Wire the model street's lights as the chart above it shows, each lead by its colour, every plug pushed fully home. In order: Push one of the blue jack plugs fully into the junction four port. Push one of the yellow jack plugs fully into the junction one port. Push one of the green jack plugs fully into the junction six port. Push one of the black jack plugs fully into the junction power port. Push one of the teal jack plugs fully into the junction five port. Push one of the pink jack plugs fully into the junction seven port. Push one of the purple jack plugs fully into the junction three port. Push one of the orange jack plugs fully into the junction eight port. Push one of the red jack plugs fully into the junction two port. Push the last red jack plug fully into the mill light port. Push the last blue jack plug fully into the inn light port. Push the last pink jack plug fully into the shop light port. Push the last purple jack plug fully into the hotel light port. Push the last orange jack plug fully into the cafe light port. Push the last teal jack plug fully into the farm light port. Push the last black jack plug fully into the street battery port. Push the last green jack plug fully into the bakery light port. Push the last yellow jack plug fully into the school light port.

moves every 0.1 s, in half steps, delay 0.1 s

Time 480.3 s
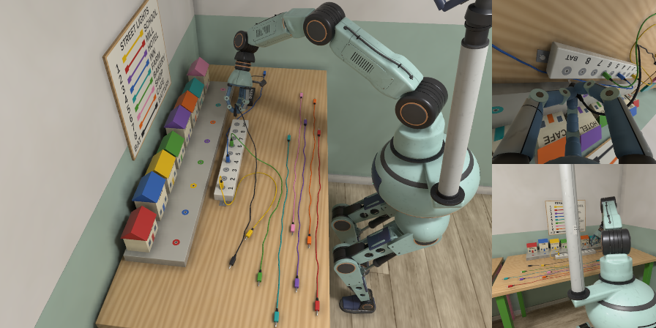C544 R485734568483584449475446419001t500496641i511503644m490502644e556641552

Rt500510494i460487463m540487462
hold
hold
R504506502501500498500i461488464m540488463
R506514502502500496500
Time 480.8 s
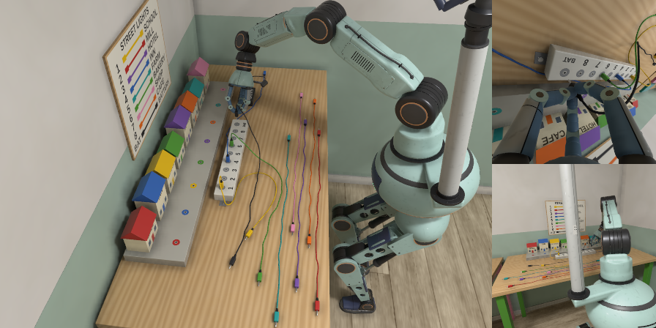C544 R486734568483584449475446419001t500496642i511503644m490502644e556640552

R504518502
R503518499i460488463
R499514497
R496510498t500509495i461488464
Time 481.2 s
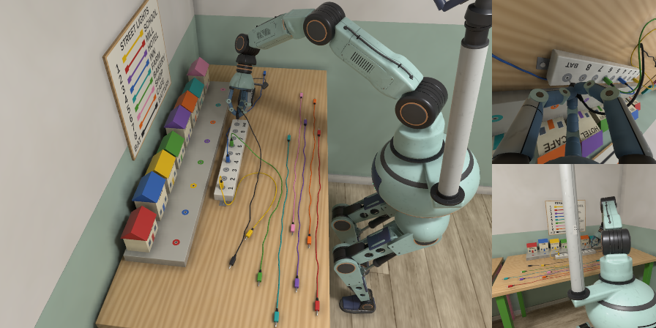C544 R487737568484585449474447419001t500496642i511503644m490502644e556641552

R494506498
R495506496502500501500
Ri461489465m539489465
R500504500t500509495
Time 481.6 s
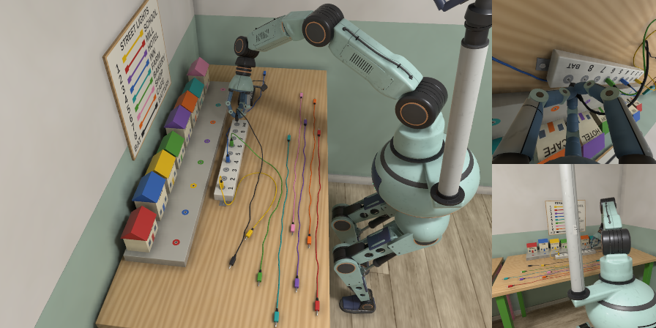C544 R486739568484585450474448419001t500496642i511503644m490502644e555642552

R502508501t500508495
R502510501
R502510501t500508496i461489466
R502512501
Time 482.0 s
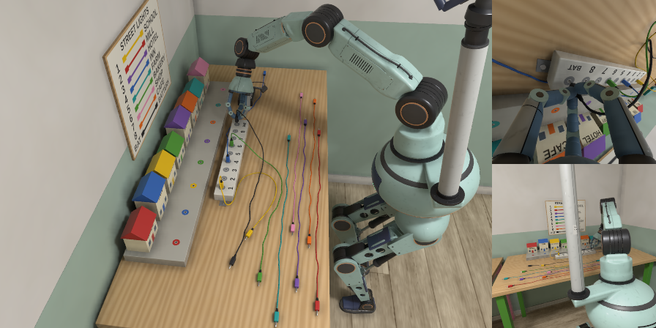C544 R486740568484585450475448419001t500496642i511503644m490503645e555643552

hold
R500508500t500507496m539489466
Ri462489467
Rt500506497i462490467m538490467
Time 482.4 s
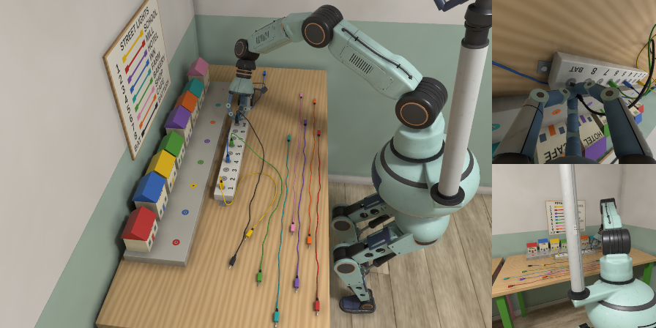C544 R486741568484585450475448419001t500496642i511503644m490503645e555644553

Rt500505497i462490468m538490468
hold
Rt500504498i470489476m531489476
R501502498505500498500t500501499i488497494m512497494
R501500498513500495500t500499500i501501500m499501500
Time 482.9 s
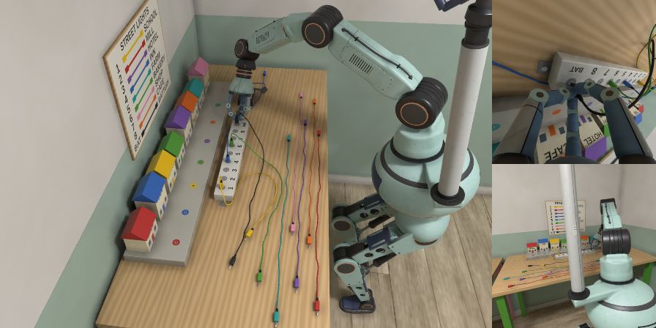C544 R486741568484585450475448419001t500496642i511503644m490503645e555644553

R500498496525500491500t500497500i502502500m498502500
R498498495535500488500t500495501i503502500m497502500
R497496492540500486500
R497496490545500486500t500498500m498501500
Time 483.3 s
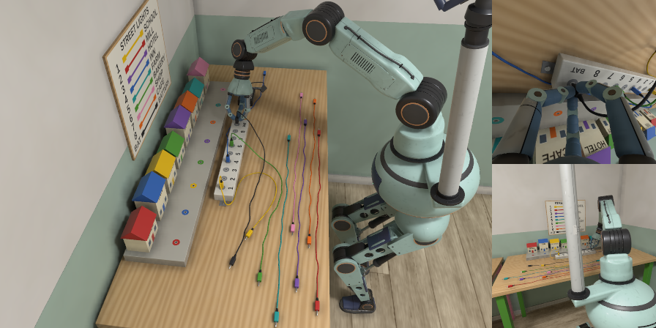C544 R486741568489593465472464411008t500493642i514505645m487505645e554638547

R496496488542500487500t500498500i499500500m499501500
R495496487537500489500t500495502i500502501m499502501
R497498492524500495500t500493503i501503501m499503501
R500500496510500497500t500494503i502503501
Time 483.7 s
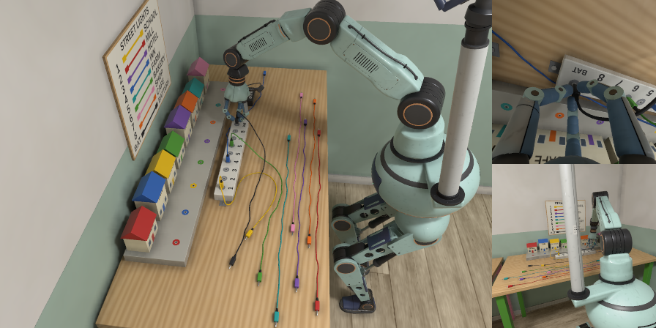C544 R486741566498600495470495405013t500489643i514506645m485506645e553632536

Rt500496502m499502501
R498500499503500499500t500497501i501501501
hold
Rm499501500
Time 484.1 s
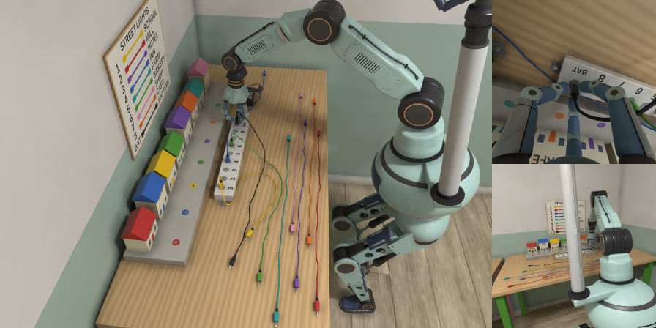C544 R486741566500600500470500405020t500482646i516509646m484509647e553632535

R500498500t500505500i496498500m505498500
R500484500t500505500
R499470502498498499500t500505500i495498500
R500476500t500505500i495498500m505497500
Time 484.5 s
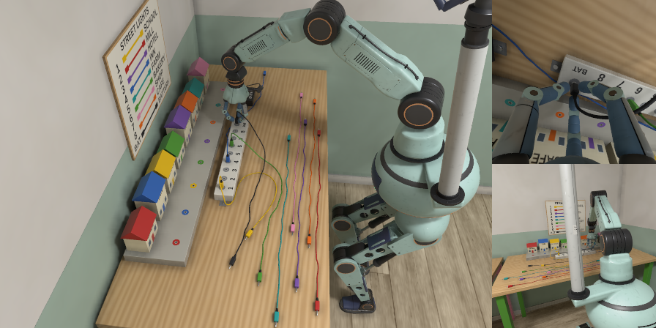C544 R486739566500600500470500405015t500485647i514508647m487508647e553631534

R500492500t500502500i497499500m502499500
Rt500508496i490494494m511494494
Rt500501500i499499499m502499499
R502504501t500507497i491494495m509494495
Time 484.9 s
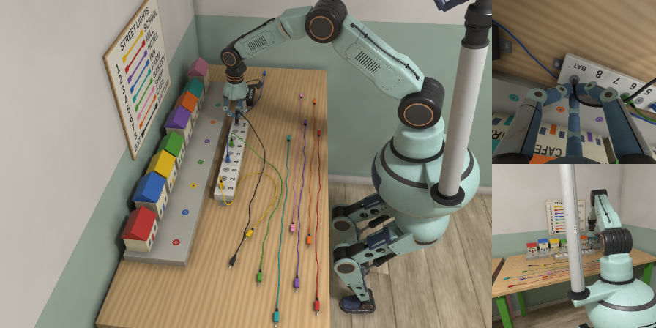C544 R486736566500600499471499404004t500490646i509505646m492505646e554630534

R500506500t500512494i484491490m516490490
R500510500t500514492i481489487m519489487
R500516500t500513493i483491489m517490489
R500518500t500511494i485491490m515491490
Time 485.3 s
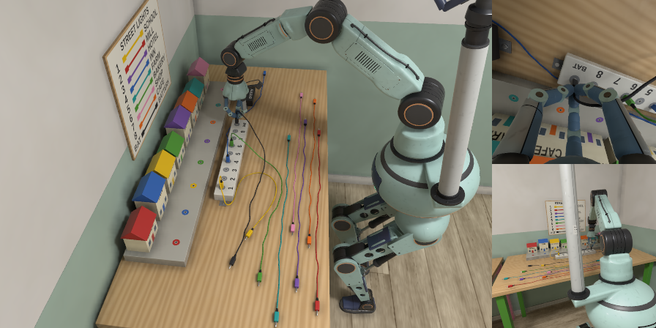C544 R486737566500600499471499404001t500492645i508504645m493504645e553630534

R500520500i486492491
R503524499t500510494m514492491
R503524499t500510495i486492492
hold
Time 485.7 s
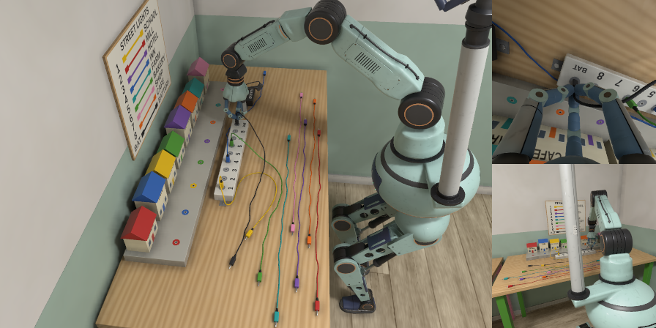C544 R486739566500600500471499404001t500492645i508504645m493504645e553631534

R504520502t500512494i484491490m516491490
R501520503t500512493i483491489m517490489
R499520502
hold
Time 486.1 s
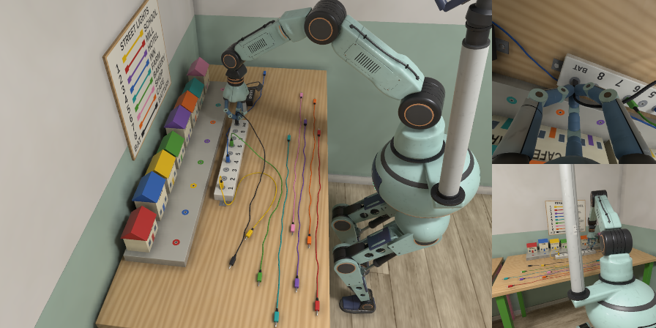C544 R486739566499600500471499404001t500492645i508504645m493504645e553631535

R500518500t500512493i483490489
Rt500513493i482490488m518490488
Rm519489487
Rt500514492i481489487
hold
Ri482490488
R502510501t500507495i488493492m512493492
R503500499t500495500i501501499m498501499
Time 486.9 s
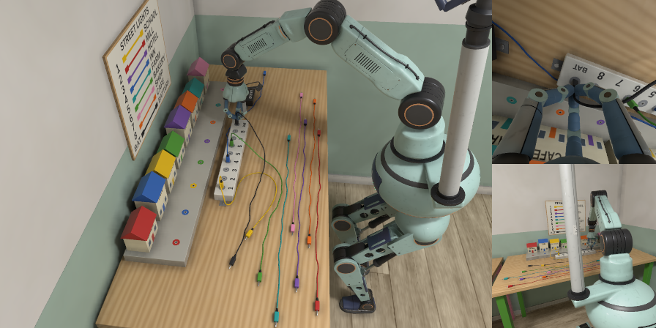C544 R486739566500600500471499404001t500492645i508504645m493504645e553631535

R502498501t500487502i510506502m489507502
R502498501t500486502i512508502m487508502
R500496500t500491502i511506502m489507502
Ri505503501m495503501
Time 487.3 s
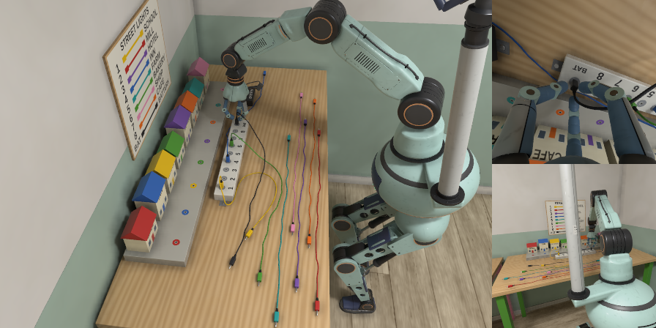C544 R486738566500600499471499404024t500479646i517510646m483510646e553631534

Rm499501500
hold
R500498500
R500484500i499500500
R503466499
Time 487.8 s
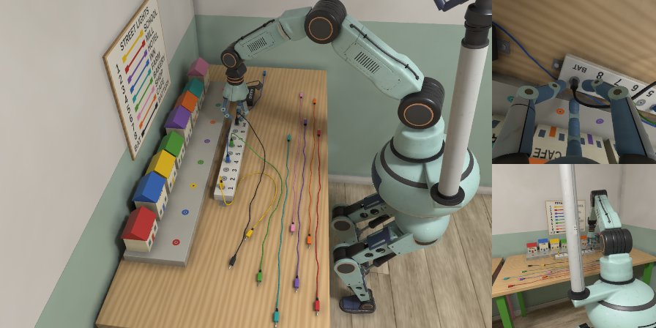C544 R486737566500600499471499404029t500477647i520511647m481511646e553630534

R512446492503500499500
R525432480507500499500
R551442460519496497500
R573466443533492492500
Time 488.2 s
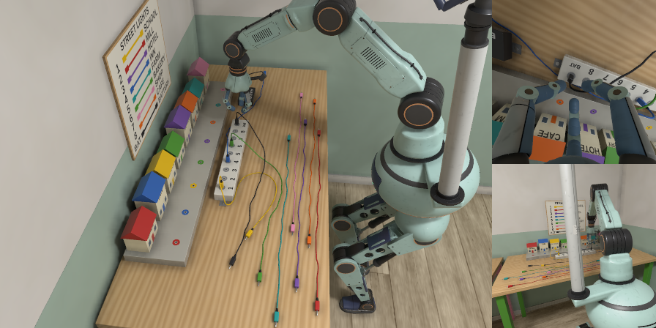C544 R490725563500600504471504404029t500477647i519511647m481511646e558622531

R577486439541492491500
R571500443541492491500
R567508447541492491500
R564510450539492490500
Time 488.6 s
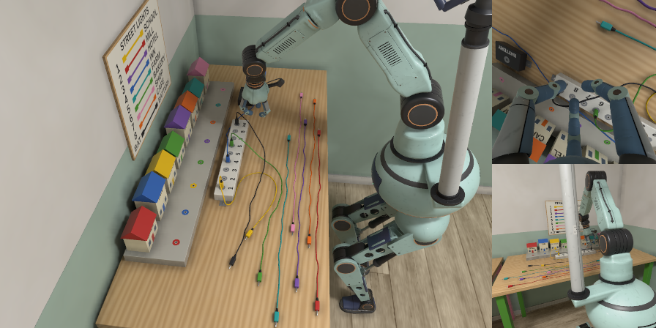C544 R507722551505594533479533408029t500477647i519511647m481511646e569609517

R564510449541492491500
R567510447542492491500
R570516445542492491500
R573526443543492490500
